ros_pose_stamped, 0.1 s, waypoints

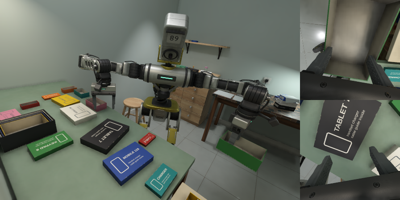R 370 -299 163, 0 0 -100, 34 -94 -1, 78. L 489 304 167, 0 -1 -100, 77 -64 0, 71. Base. Camera 1002 -29 526, -91 -6 -41, -12 99 11
right_pose: {position: {x: 0.3698, y: -0.2994, z: 0.1625}, orientation: {x: -0.985, y: -0.174, z: 0.002, w: 0.002}}
right_gripper: {position: 0.0777}
left_pose: {position: {x: 0.4888, y: 0.3040, z: 0.1672}, orientation: {x: 0.905, y: 0.424, z: -0.002, w: 0.003}}
left_gripper: {position: 0.0714}
base: {forward: 0.0000, left: 0.0000, turn_left: 0.000}

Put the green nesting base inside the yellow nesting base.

right_pose: {position: {x: 0.3696, y: -0.2997, z: 0.1626}, orientation: {x: -0.985, y: -0.170, z: 0.002, w: 0.001}}
left_pose: {position: {x: 0.4998, y: 0.3549, z: 0.1712}, orientation: {x: 0.900, y: 0.435, z: 0.001, w: 0.000}}
left_gripper: {position: 0.0748}
